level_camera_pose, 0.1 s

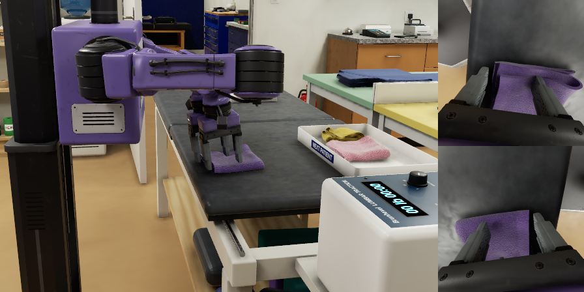R 16 405 1268, 13 99 10, -94 15 -29, 71. L -15 419 1366, 15 99 -1, 95 -14 29, 71. Base. Camera 439, 0 28 96, 100 -1 0
R504601567513599510406515471071 L496605591515599499595486529071 B500500500

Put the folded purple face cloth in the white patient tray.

R505605567514599510406516471071 L498605592518598500594482529063
